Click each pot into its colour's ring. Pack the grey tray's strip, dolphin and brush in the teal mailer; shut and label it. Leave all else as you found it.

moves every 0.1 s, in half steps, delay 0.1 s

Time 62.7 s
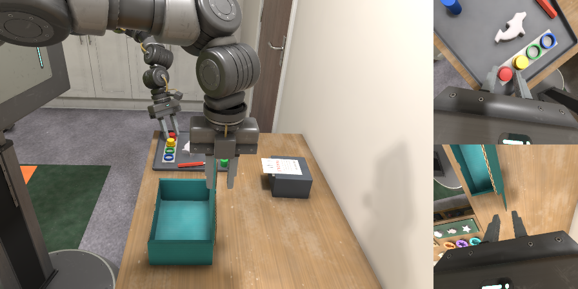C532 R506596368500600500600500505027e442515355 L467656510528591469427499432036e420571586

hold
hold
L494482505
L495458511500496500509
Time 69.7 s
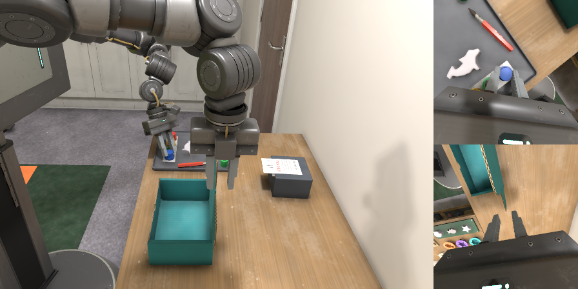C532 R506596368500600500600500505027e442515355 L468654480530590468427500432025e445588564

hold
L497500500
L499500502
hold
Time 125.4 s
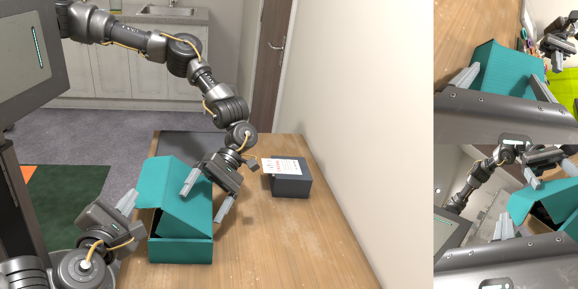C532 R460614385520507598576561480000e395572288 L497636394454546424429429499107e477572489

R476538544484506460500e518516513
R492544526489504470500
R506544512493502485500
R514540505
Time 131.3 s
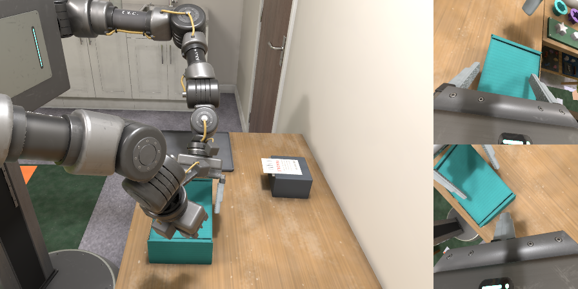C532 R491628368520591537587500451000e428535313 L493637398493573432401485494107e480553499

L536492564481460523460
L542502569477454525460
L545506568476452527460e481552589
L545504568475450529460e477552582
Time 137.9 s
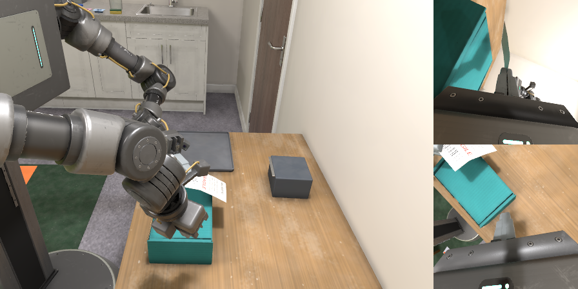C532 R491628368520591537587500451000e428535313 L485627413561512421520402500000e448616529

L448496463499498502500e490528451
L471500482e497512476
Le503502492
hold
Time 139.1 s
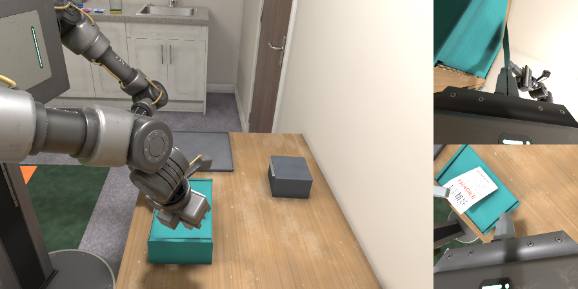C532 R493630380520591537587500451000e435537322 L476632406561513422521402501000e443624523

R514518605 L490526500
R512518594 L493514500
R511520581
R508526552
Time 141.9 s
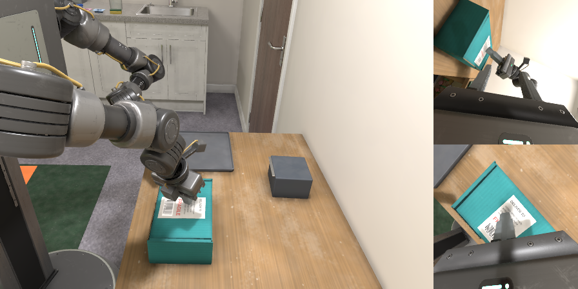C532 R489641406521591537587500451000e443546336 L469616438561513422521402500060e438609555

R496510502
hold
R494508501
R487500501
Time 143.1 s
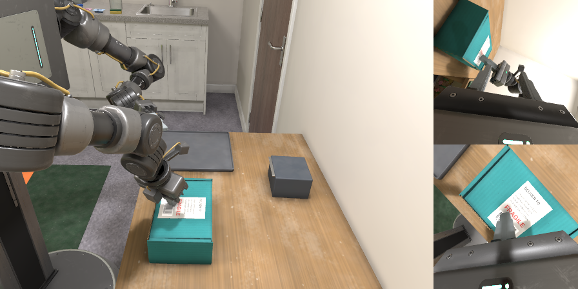C532 R480642406521591537587500451000e442546332 L469616438561513422521402500060e438609555

hold
hold
L497504500
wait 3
R497490498
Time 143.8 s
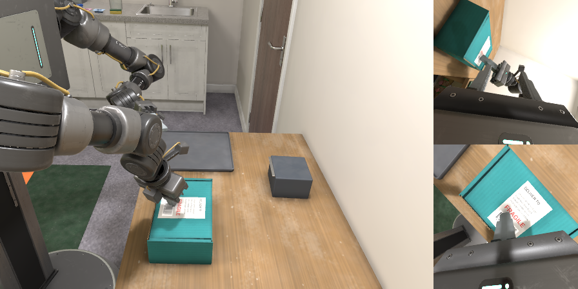C532 R480642406521591537587500451000e442546332 L469617438561513422521402500060e437609555

R497470490499500502540
R499456463500500500540
R497456432500500500540 L496500499
R498460413500500500540e459468440
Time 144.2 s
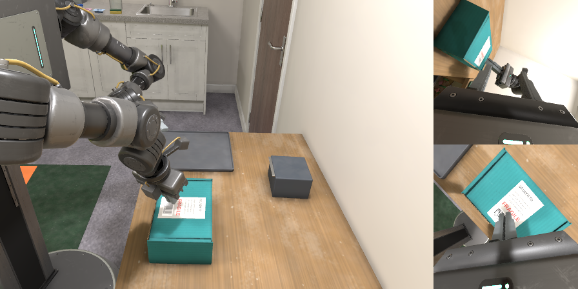C532 R480634398521591536587500451016e438540325 L469617439561513422521402501060e438609555

R499464408502500501540e457470443
R501466412502500501529
R500468417500500500500
R499474436
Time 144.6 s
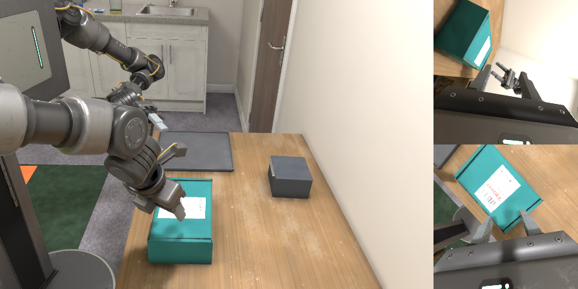C532 R480627380520591537587500451060e427534313 L469617438561513422521402500060e438609555

R498482454
R497492476
hold
hold
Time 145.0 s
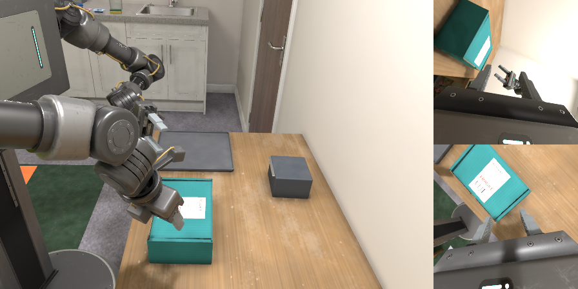C532 R480624373520591537587500451060e424532309 L469617438561513422521402500060e438609555

hold
hold
hold
hold
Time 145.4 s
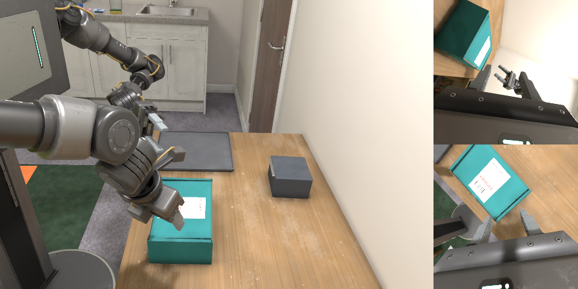C532 R480624373520591537587500451060e424532309 L469617438561513422521402500060e438609555

hold
hold
hold
hold
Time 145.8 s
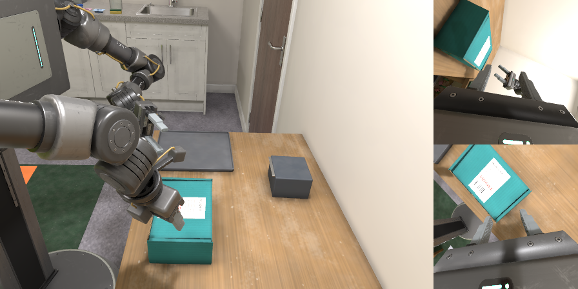C532 R480624373520591537587500451060e424532309 L469617438561513422521402500060e438609555

hold
hold
hold
hold
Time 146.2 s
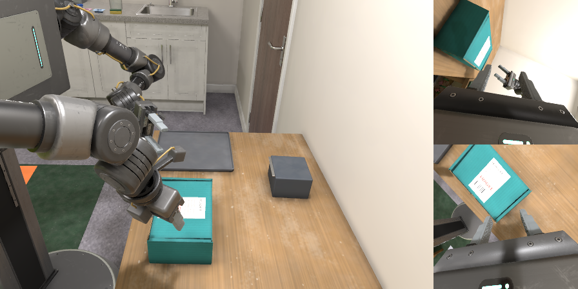C532 R480624373520591537587500451060e424532309 L469617438561513422521402500060e438609555

done
